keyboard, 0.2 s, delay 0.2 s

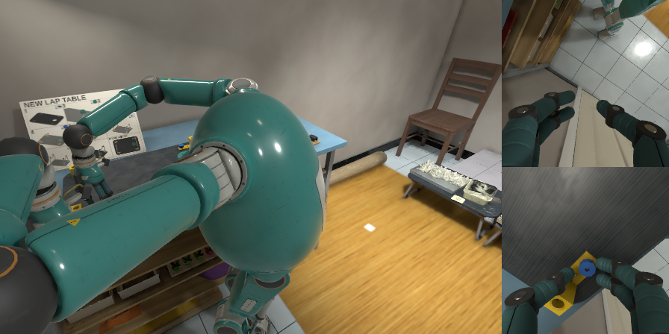R -512 565 677, -8 100 -4, 96 6 -26, 27, tips 0 -23 145, 12 21 146, -12 21 147. L -372 449 369, 0 100 1, 88 1 -47, 27, tips 0 23 145, 12 -21 147, -12 -21 147. Base. Camera 1466, -1 54 84, 100 1 0

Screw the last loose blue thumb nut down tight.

R> d1 f5 i2 q22 j1
